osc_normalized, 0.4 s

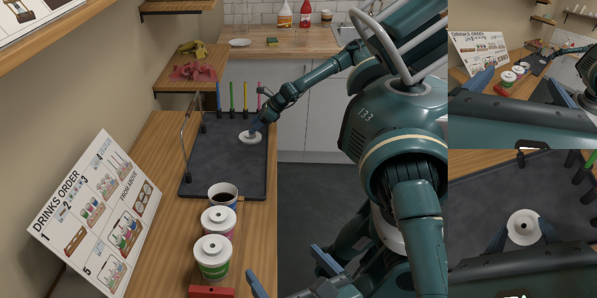R 456 -394 60, 66 4 -75, 5 -100 0, 64. L 279 477 329, 55 -82 -16, -83 -56 0, 110. Base. Camera 274 867 827, 20 -80 -57, -98 -20 -5

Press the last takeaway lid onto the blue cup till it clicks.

[0.041, 0.000, -0.083, 0.000, 0.000, 0.000, -0.16, 0.000, 0.000, 0.000, 0.000, 0.000, 0.000, -1.00, 0.000, 0.000, 0.000]
